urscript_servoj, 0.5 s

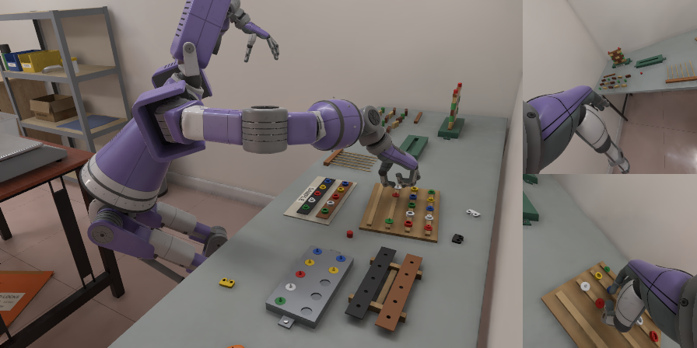R joints 139 55 -111 88 67 -56 58, 656 -322 41, 0 0 -100, 97 -24 0, 5, tips 17 33 107, 18 62 108, 6 43 74, -10 40 66. L joints 52 101 31 118 103 -94 33, 391 349 309, 0 0 -100, -100 0 0, 96, tips 15 12 123, 21 -106 124, 4 -106 125, -13 -107 122. Torso joints 265. Camera 202 -1178 541, 9 90 -43, 99 -13 -6
servoj([2.4206, 0.9591, -1.9395, 1.5359, 1.1616, -0.9714, 1.0049]) # right
rq_move(241) # right
set_thumb([0.017, 0.033, 0.107]) # right
set_index([0.018, 0.062, 0.108]) # right
set_middle([0.006, 0.043, 0.074]) # right
set_ring([-0.010, 0.040, 0.066]) # right
servoj([0.9127, 1.7557, 0.5450, 2.0565, 1.8047, -1.6409, 0.5760]) # left
rq_move(0) # left
set_thumb([0.015, 0.012, 0.123]) # left
set_index([0.021, -0.106, 0.124]) # left
set_middle([0.004, -0.106, 0.125]) # left
set_ring([-0.013, -0.107, 0.122]) # left
set_torso([0.265])

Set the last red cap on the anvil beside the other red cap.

servoj([2.3816, 0.9375, -1.9605, 1.5242, 1.1288, -0.9334, 1.0471]) # right
servoj([0.9101, 1.7385, 0.5365, 2.0709, 1.7894, -1.6414, 0.5813]) # left
set_torso([0.271])
